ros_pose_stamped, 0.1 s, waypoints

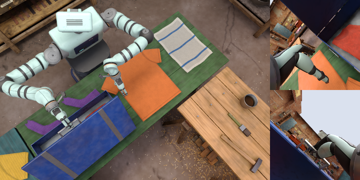R 586 -354 432, 76 2 -65, 65 1 76, 0, tips 12 37 104, 17 43 105, 3 40 102. L 518 -10 212, 0 1 -100, -100 0 0, 81, tips 13 10 103, 18 -89 104, 3 -90 105. Base. Camera 887 -210 1470, -23 21 -95, 61 79 2
right_pose: {position: {x: 0.5863, y: -0.3535, z: 0.4321}, orientation: {x: 0.636, y: 0.649, z: 0.298, w: 0.292}}
right_gripper: {position: 0.0000}
right_thumb: {thumb_x: 0.0122, thumb_y: 0.0367, thumb_z: 0.1039}
right_index: {index_x: 0.0173, index_y: 0.0427, index_z: 0.1054}
right_middle: {middle_x: 0.0034, middle_y: 0.0403, middle_z: 0.1019}
left_pose: {position: {x: 0.5175, y: -0.0098, z: 0.2118}, orientation: {x: -0.707, y: 0.707, z: 0.003, w: 0.001}}
left_gripper: {position: 0.0806}
left_thumb: {thumb_x: 0.0127, thumb_y: 0.0103, thumb_z: 0.1033}
left_index: {index_x: 0.0178, index_y: -0.0890, index_z: 0.1043}
left_middle: {middle_x: 0.0035, middle_y: -0.0895, middle_z: 0.1053}
base: {forward: 0.0000, left: 0.0000, turn_left: 0.000}

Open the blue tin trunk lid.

right_pose: {position: {x: 0.6186, y: -0.3515, z: 0.4511}, orientation: {x: 0.633, y: 0.649, z: 0.301, w: 0.296}}
right_thumb: {thumb_x: 0.0157, thumb_y: 0.0585, thumb_z: 0.0930}
right_index: {index_x: 0.0160, index_y: 0.0248, index_z: 0.0966}
right_middle: {middle_x: 0.0036, middle_y: 0.0389, middle_z: 0.1017}
left_pose: {position: {x: 0.5175, y: -0.0092, z: 0.2118}, orientation: {x: -0.707, y: 0.707, z: 0.001, w: 0.000}}
